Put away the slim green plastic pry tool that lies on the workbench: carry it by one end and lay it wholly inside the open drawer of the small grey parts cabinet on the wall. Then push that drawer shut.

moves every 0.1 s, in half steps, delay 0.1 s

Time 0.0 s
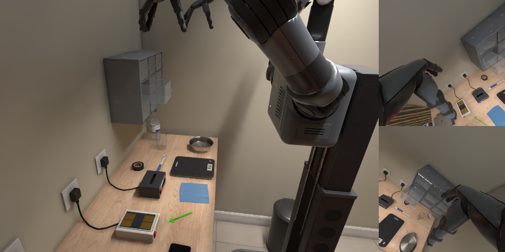C524 R510498536501600500401501513096t517487622i529606624m506607625r482607621e609496551 L480501440501600500599499487096t517513622i529394623m506393625r482393621e531491361

hold
Rm500498500
Rm500481499r501490501
Rm500456486r504458495
Ri500499500m500444464r505436468
Rm500456457r504447448
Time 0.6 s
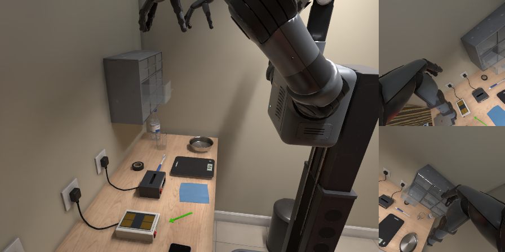C524 R510498536501600500401501513081t517487622i529606624m506564611r486566616e609496551 L480501440501600500599499487096t517513622i529394623m506393625r482393621e531491361

Rm500480467r501474453
Rr500496474
Rm500498493r500500492
Ri500499501m500499496r500500497
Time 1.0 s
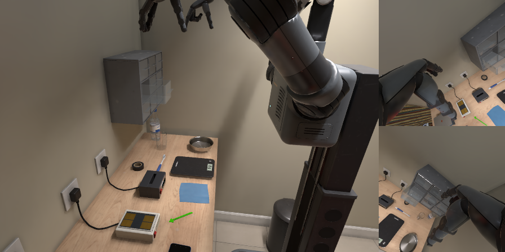C524 R510498536501600500401501513071t517487622i529605624m506544578r487540568e609496551 L480501440501600500599499487096t517513622i529394623m506393625r482393621e531491361

R500508496500496500500t500506502i499489502
R502520490497488499500t500511502i498483500
R505536487497480499500t500512502i499486499
R505550482497472497500t500511500i499490493
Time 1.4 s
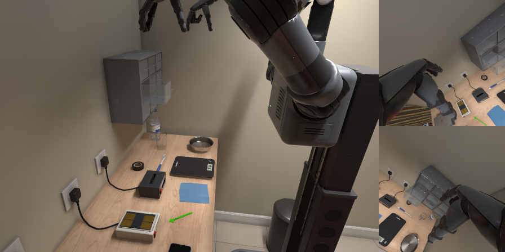C524 R511503534501600499400501505053t517497624i527589624m506543576r487540567e608502555 L480501439500600500599499487096t517513622i529394623m506393625r482393621e531491361

R505562478495466498500t500510495i499490487
R504566474495464498500t500509491i499489486
R503568472496462495500t500511485i499490490
R504572470496462495500t500510487i499490496
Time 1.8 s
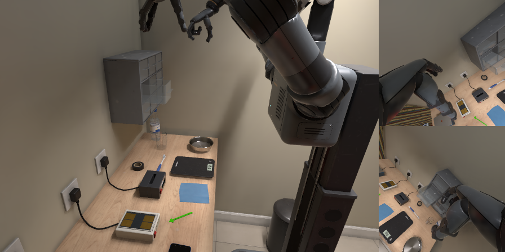C524 R511517529504600496403503478034t517510616i527576610m506543575r487540567e598523566 L480501440501600500599499487096t517513622i529394623m506393625r482393621e531491361

R503572468497462497500t500511492i499490499
R505572467498462496500t500511497i499495500e486558508
R504574470498464496500t500511499i499495500e491548504
R501578469498464496500t500501499i500498499m500500499
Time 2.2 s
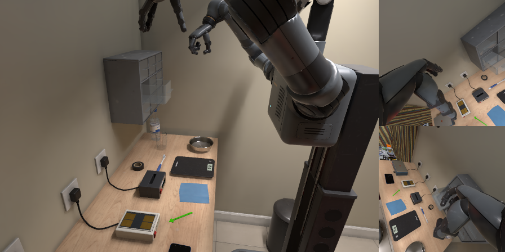C524 R512533522507600496413504451016t517523608i526567609m506543575r487540567e593538569 L480501440500600500599499487096t517513622i529394623m506393625r482393621e531491361

R499580468498462496500t501504498i500492497m500500497r500500498 L500500500
R497582464498462496500t500499500i500499500m500501500r500500499
R497584460499462498500t500502500i500500501r500500501
R497588455498462501500t499503501m500500501r500500501
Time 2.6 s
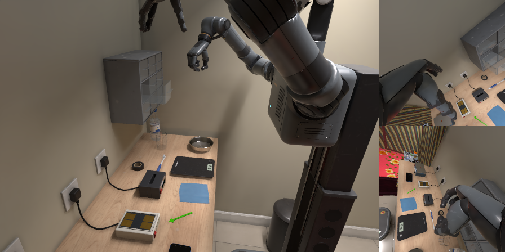C524 R512552514510599498431506428013t518525607i526564608m506544575r487540566e591547568 L480501440501600500599499487096t517513622i529394623m506393625r482393621e531491361

R496592453498464501500t500504499i500496499m500500499r500500499
R495592450499466503500t501509497i499490496m500500497r500500497
R494592443500466504500t501502500i500499500m500499500r500501500
R493588437500468504500t500499501i500504501m500500501r500500501
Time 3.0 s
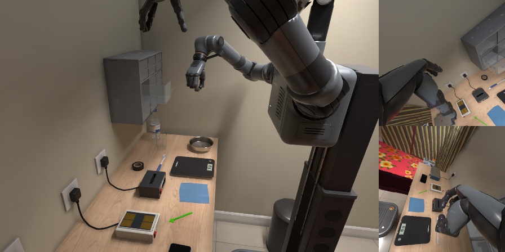C524 R511572503509600500453504412003t518532606i525558606m506544573r487540565e586557567 L480501440500600500599499487096t517513622i529394623m506393625r482393621e531491361

R494584433500470504500r500500502
R494582428500474504500i500504501
R497578425498476505500
R499572419498476505500
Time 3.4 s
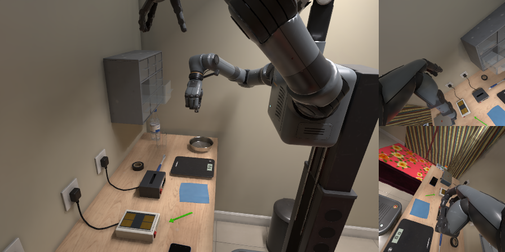C524 R509591487507600501473503404010t517528607i526565609m506544575r487540567e578566562 L480501440500600500599499487096t517513622i529394623m506393625r482393621e531491361

R500568417498476505500
R501564414498478505500
R502564411500480504500
R502562411499480503500
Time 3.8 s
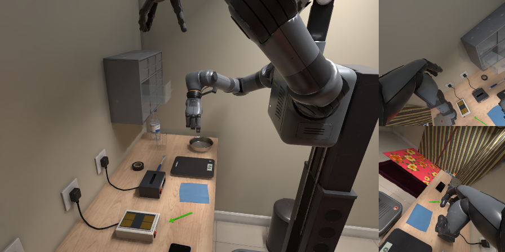C524 R509605468504600502490502400010t517528607i526565609m506544575r487540567e568576554 L480501440500600500599499487096t517513622i529394623m506393625r482393621e531491361

R503560409497480503500
R503562409497480503500
R503562411499482503500
R502562413499482503500
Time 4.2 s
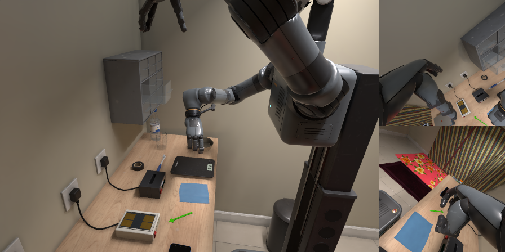C524 R510619448502600501506501400010t517528607i526565609m506544575r487540567e558584541 L480501440501600500599499487096t517513622i529394623m506393625r482393621e531491361

R502564413499482503500
R502566413499484503500
R502570418498484501500
R499574421496484502500
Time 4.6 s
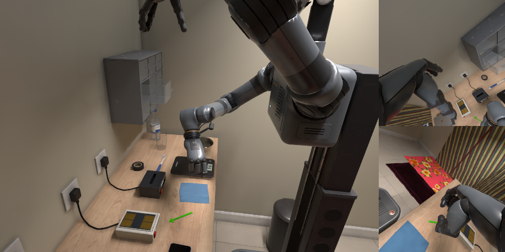C524 R511634429501600501521501402010t517528607i526565609m506544575r487540567e551590526 L480501440501600500599499487096t517513622i529394623m506393625r482393621e531491361

R498582428499486503500
R496588438499488503500
R494588452498492501500
R491584471498496501500
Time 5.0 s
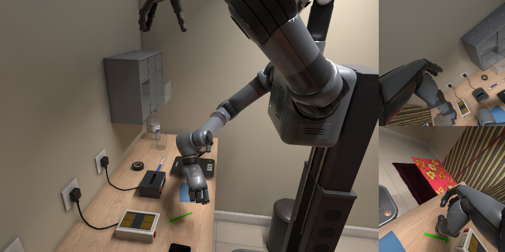C524 R511653415500600501531500405010t517528607i526565609m506544575r487540567e548594511 L480501439501600500599499487096t517513622i529394623m506393625r482393621e531491361

R492570488
R493550499500500500500
R495528504
hold
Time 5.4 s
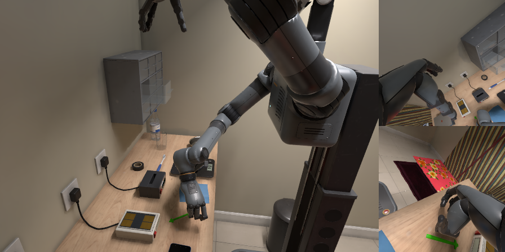C524 R509664414501600500532500405010t517528607i526565609m506544575r487540567e549596505 L480501440501600500599499487096t517513622i529394623m506393625r482393621e531491361

R498502501
hold
hold
R499500503
R492504510
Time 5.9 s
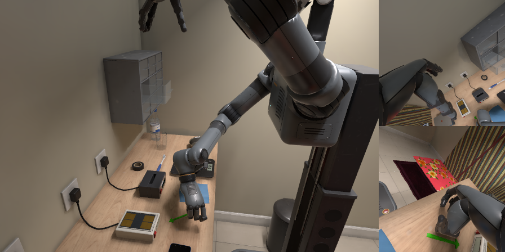C524 R509664414500600500532500405010t517528607i526565609m506544575r487540567e549596505 L480501440501600500599499487096t517513622i529394623m506393625r482393621e531491361

R484508518
R477510528
R475512531498500501500
R476516529
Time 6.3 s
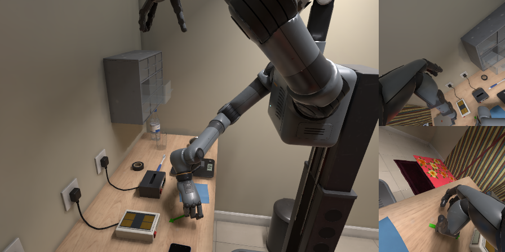C524 R505667419500600500532500405010t517528607i526565609m506544575r487540567e548595507 L480501440501600500599499487096t517513622i529394623m506393625r482393621e531491361

R480520524501500502500
R485522516
R491522509
R495520504
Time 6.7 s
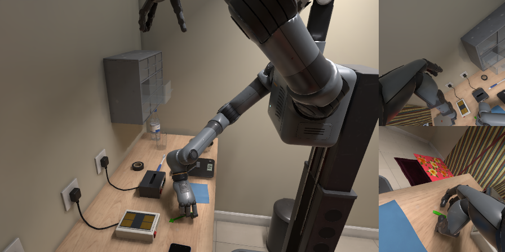C524 R501671423499600500532500405010t517528607i526565609m506544575r487540567e548595506 L480501440501600500599499487096t517513622i529394623m506393625r482393621e531491361

R499516503
R501510502
hold
Ri500500501
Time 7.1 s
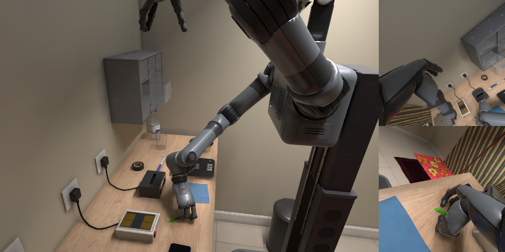C524 R501673423499600500532500405010t517528607i526565608m506544575r487540567e548595505 L480501440500600500599500487096t517513622i529394623m506393625r482393621e531491361

Rt500500501
Rt500502501i500498501
R503504503t500504501i500496501
R506504504
Ri500495500
R503504503i500495500
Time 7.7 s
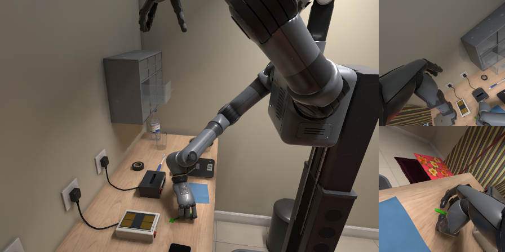C524 R501673423499600500532500405004t517532607i525561609m506544575r487540567e549596505 L480501439501600500599499487096t517513622i529394623m506393625r482393621e531491361

Rt500501500
R501502502t500502500i500495500
Rt500503500i500496500
Ri500496500
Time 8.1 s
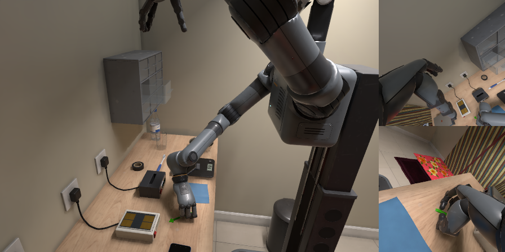C524 R502673423499600500532500405000t517533607i525556608m506544575r487540567e549596506 L480501440501600500599499487096t517513622i529394623m506393625r482393621e531491361

Rt500504501i500496501
Rt500499500i500500501
Rt501502499i500498498m500500499r500500499
Rt501503498i500497497m500500497r500500497
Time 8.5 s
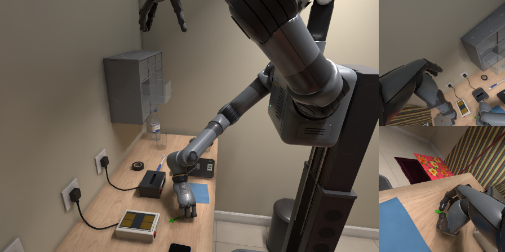C524 R502672423499600500532500405000t517535608i524553609m506544575r487540567e549596506 L480501440500600500599500487096t517513622i529394623m506393625r482393621e531491361

Rt501504499i500496498
R501494502m500500497r500500497
R503488501m500500497r500500497
R502482499m500500497r500500497
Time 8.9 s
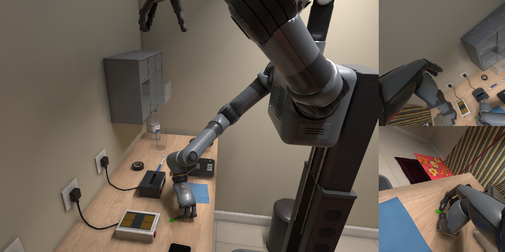C524 R502672424499600500532500405000t517535608i524553609m506544571r487540563e549595507 L480501440501600500599499487096t517513622i529394623m506393625r482393621e531491361

R500478500
R498472501m500500497r500500497
R500472500
R500476500
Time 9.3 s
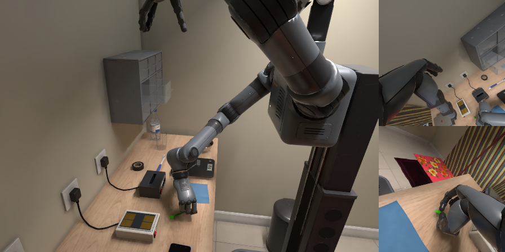C524 R502667424499600500532500405000t517535608i524553609m506544568r487540560e548595509 L480501440501600500599499487096t517513622i529394623m506393625r482393621e531491361

R500480500m500500498r500501499
hold
hold
R500500500
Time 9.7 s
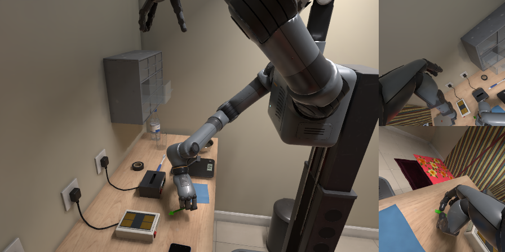C524 R502663424499600500532500405000t517535608i524553609m506544566r487541558e548594510 L480501440501600500599499487096t517513622i529394623m506393625r482393621e531491361

hold
R500496500
R500478500
R501456502500502500500
R501432506502504499500
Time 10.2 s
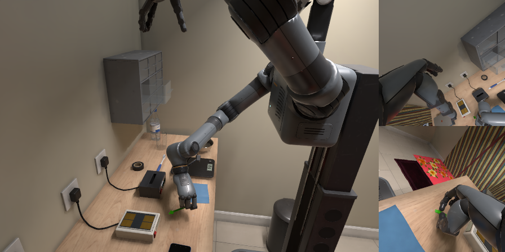C524 R502660424499600500532500405000t517535608i524553609m506544565r487541558e547593512 L480501439501600500599499487096t517513622i529394623m506393625r482393621e531491361

R499414512504508498500
R498404519504514498500
R496400526505520498500
R497400532508524499500
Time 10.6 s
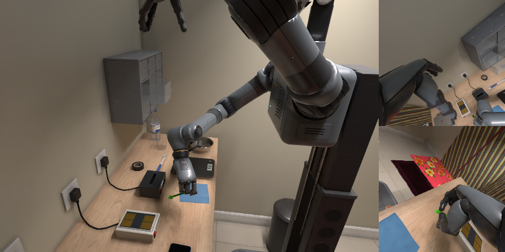C524 R501641427500600503523503403000t517535608i524553609m506544565r487541558e546589520 L480501439501600500599499487096t517513622i529394623m506393625r482393621e531491361

R497400537508528499500
R494404540509532496500
R494408545508534494500
R496412548508534494500
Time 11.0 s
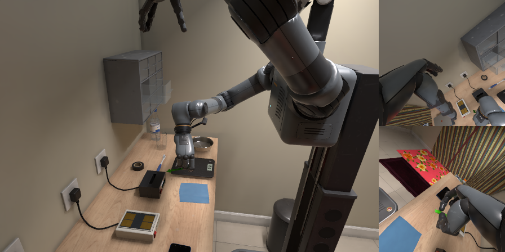C524 R500619435502600509501509400000t517535608i524553609m506544565r487541558e546583529 L480501440501600500599499487096t517513622i529394623m506393625r482393621e531491361

R498414549508536494500
R498416549506536495500
R500414553503534497500
R503412556501534497500
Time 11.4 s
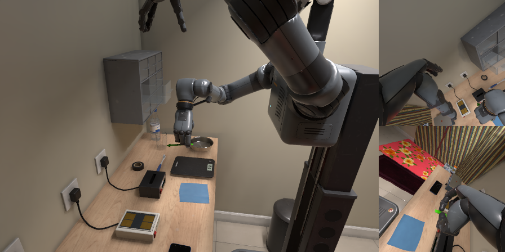C524 R500600447508599512474514404000t517535608i524553609m506544565r487541558e547577536 L480501440501600500599499487096t517513622i529394623m506393625r482393621e531491361

R506412557499534498500
R507410558496530502500
R509412558495526502500
R508414562494524505500
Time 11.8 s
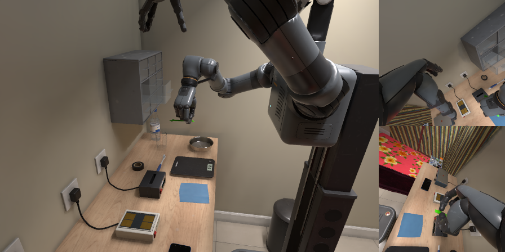C524 R501580459510599508451511413000t517535608i524553609m506544565r487541558e551570545 L480501440501600500599499487096t517513622i529394623m506393625r482393621e531491361

R508416567493520508500
R503422573491516509500
R496428579490514507500
R486440585493510503500
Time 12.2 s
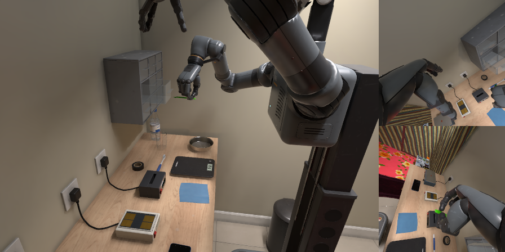C524 R502562474504600500438502421000t517535608i524553609m506544565r487541558e558566553 L480501440501600500599499487096t517513622i529394623m506393625r482393621e531491361

R473450591496508500500
R461462593497508497500
R450472589500508496500
R436484582500506496500
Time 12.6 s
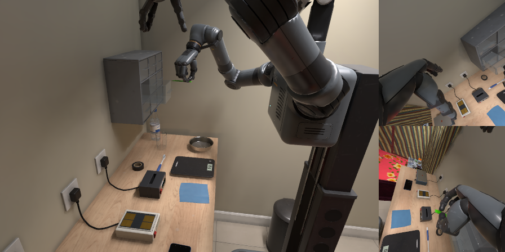C524 R496552494504600495433499426000t517535608i524553609m506544565r487541558e562562557 L480501440500600500599500487096t517513622i529394623m506393625r482393621e531491361

R425492571500504496500
R421502553
R426510536502500499500
R443512519
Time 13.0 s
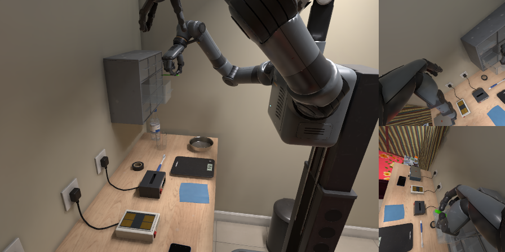C524 R480551508507600495432501427000t517535608i524553609m506544565r487541558e555558554 L480501440500600500599500487096t517513622i529394623m506393625r482393621e531491361

R462508508
R481504502
hold
hold
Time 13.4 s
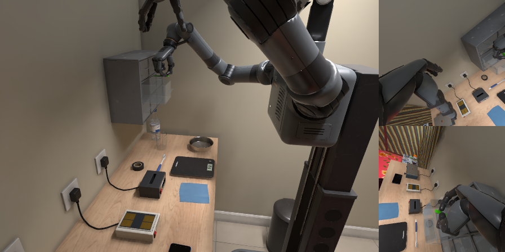C524 R473552510507600495432502427000t517535608i524553609m506544565r487541558e553557552 L480501439501600500599499487096t517513622i529394623m506393625r482393621e531491361

hold
R500500500500502500500
hold
hold
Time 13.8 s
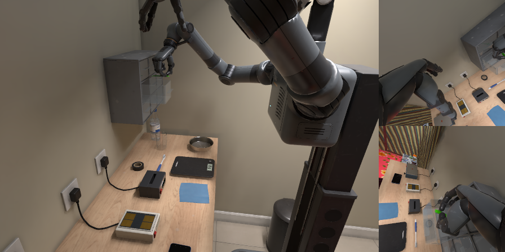C524 R473552510507600495431501428000t517535608i524553609m506544565r487541558e553557552 L480501440501600500599499487096t517513622i529394623m506393625r482393621e531491361

hold
R497510503502494499500
R492522506503490501500
R488528508503488503500
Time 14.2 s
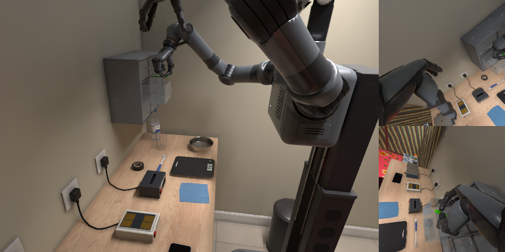C524 R472555511507600497434502425000t517535608i524553609m506544565r487541558e552558552 L480501440500600500599499487096t517513622i529394623m506393625r482393621e531491361

R487530506503488503500
R488530503502488504500
R490532502502490505500
R492534501503492507500
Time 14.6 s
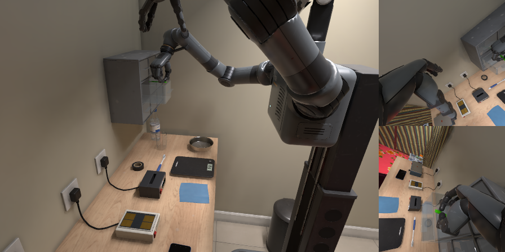C524 R469562512504600499441502419000t517535608i524553609m506544565r487541558e552560551 L480501440501600500599499487096t517513622i529394623m506393625r482393621e531491361

R492536501503496507500
R490538502501500506500
R490540502500502504500
R492540501501504502500
